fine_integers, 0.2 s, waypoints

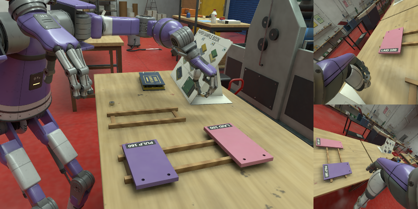R 450 -185 251, 0 0 -100, 100 0 0, 96, tips 15 -12 123, 21 106 124, 4 106 125, -13 107 122. L 554 349 85, 1 0 -100, -99 -13 -1, 12, tips 14 -33 124, 24 -62 125, 6 -59 124, -11 -43 55. Base. Camera 849 -490 419, -47 78 -41, 85 52 3
45014,-18527,25117,-22215,-22200,-4,9600,1495,-1205,12306,2111,10564,12424,395,10633,12532,-1254,10668,12163,55446,34872,8494,-23540,20755,-68,1207,1420,-3349,12364,2402,-6209,12548,587,-5904,12410,-1071,-4339,5536,0,0,0

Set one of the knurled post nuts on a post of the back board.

45006,-18528,25121,-22226,-22206,-2,9600,1492,-1201,12307,2112,10562,12425,393,10631,12533,-1256,10666,12164,50198,35237,8594,-23049,21420,-19,0,1620,-4649,11964,2197,-5229,12252,587,-5604,12310,-1074,-4346,5538,-7,-29,3
